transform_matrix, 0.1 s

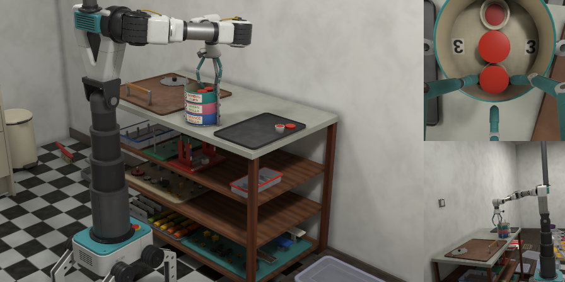R 552 -98 143, 0 0 -100, 47 88 0, 57, tips 0 -35 199, 30 18 199, -29 17 199. Base. Camera -1442 -1841 995, 69 61 -39, 66 -75 0
matrix: -0.881 0.472 0.004 0.552 0.472 0.881 0.000 -0.098 -0.004 0.002 -1.000 0.143; gripper: 0.057; thumb: 0.000 -0.035 0.199; index: 0.030 0.018 0.199; middle: -0.029 0.017 0.199
base: 0.000 0.000 0.000

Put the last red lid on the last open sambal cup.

matrix: -0.881 0.472 0.004 0.552 0.472 0.881 0.000 -0.098 -0.004 0.002 -1.000 0.145; gripper: 0.059; thumb: 0.000 -0.036 0.199; index: 0.031 0.018 0.199; middle: -0.031 0.018 0.200
